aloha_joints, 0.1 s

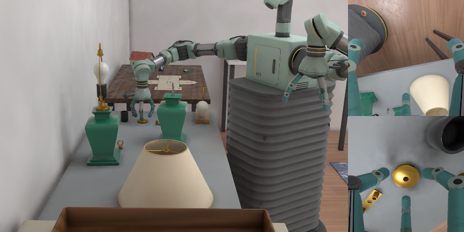R joints 73 68 -87 86 -123 92 -68, 465 -487 753, 0 0 -100, -51 -86 0, 63, tips 0 -40 146, 34 20 146, -34 20 146. L joints 122 86 -87 122 -140 162 47, 289 437 1037, 0 0 -100, 22 97 0, 142, tips 0 82 147, 71 -41 147, -71 -41 147. Torso joints 278. Base. Camera 1380 1426 1421, -47 -83 -30, -87 50 1
[2.132, 1.492, -1.516, 2.134, -2.442, 2.828, 0.820, 1.00, 0.000, 0.082, 0.147, 0.071, -0.041, 0.147, -0.071, -0.041, 0.147, 1.281, 1.190, -1.525, 1.506, -2.143, 1.598, -1.185, 0.44, 0.000, -0.040, 0.146, 0.034, 0.020, 0.146, -0.034, 0.020, 0.146, 0.278, 0.000, 0.000, 0.000]

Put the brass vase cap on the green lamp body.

[2.132, 1.493, -1.516, 2.134, -2.443, 2.829, 0.819, 1.00, 0.000, 0.082, 0.147, 0.071, -0.041, 0.147, -0.071, -0.041, 0.147, 1.240, 1.177, -1.523, 1.486, -2.135, 1.549, -1.170, 0.47, 0.000, -0.041, 0.147, 0.035, 0.021, 0.147, -0.036, 0.021, 0.146, 0.278, 0.000, 0.000, 0.000]
